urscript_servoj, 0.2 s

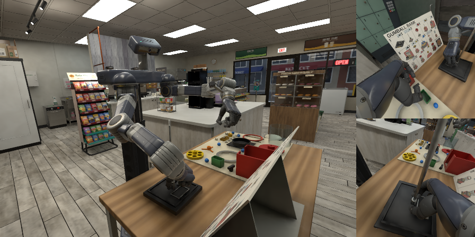R joints 46 71 -61 24 91 -111 -86, 476 -399 942, -42 10 -90, 25 97 -1, 23, tips 15 28 124, 24 66 126, 6 66 125, -10 40 66, -22 39 59. L joints 3 89 -79 52 100 -60 13, 584 -134 1104, -29 -30 -91, -76 65 3, 13, tips 17 -27 106, 18 -67 107, 6 -44 74, -10 -40 66, -21 -39 60. Torso joints 632. Base. Camera 769 -852 1314, -49 84 -22, 87 49 -4
servoj([0.7946, 1.2439, -1.0665, 0.4206, 1.5878, -1.9406, -1.5086]) # right
rq_move(193) # right
set_thumb([0.015, 0.028, 0.124]) # right
set_index([0.024, 0.066, 0.126]) # right
set_middle([0.006, 0.066, 0.125]) # right
set_ring([-0.010, 0.040, 0.066]) # right
set_little([-0.022, 0.039, 0.059]) # right
servoj([0.0584, 1.5577, -1.3742, 0.9054, 1.7372, -1.0421, 0.2227]) # left
rq_move(220) # left
set_thumb([0.017, -0.027, 0.106]) # left
set_index([0.018, -0.067, 0.107]) # left
set_middle([0.006, -0.044, 0.074]) # left
set_ring([-0.010, -0.040, 0.066]) # left
set_little([-0.021, -0.039, 0.060]) # left
set_torso([0.632])
set_base([0.000, 0.000, 0.0000])

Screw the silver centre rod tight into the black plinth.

servoj([0.8122, 1.2360, -1.0597, 0.4456, 1.5917, -1.9375, -1.4984]) # right
rq_move(214) # right
set_thumb([0.015, 0.031, 0.124]) # right
set_index([0.024, 0.060, 0.126]) # right
set_middle([0.006, 0.061, 0.125]) # right
set_ring([-0.010, 0.040, 0.065]) # right
set_thumb([0.018, -0.026, 0.107]) # left
set_middle([0.006, -0.044, 0.073]) # left
set_ring([-0.010, -0.041, 0.065]) # left
set_base([0.000, 0.000, -0.0001])
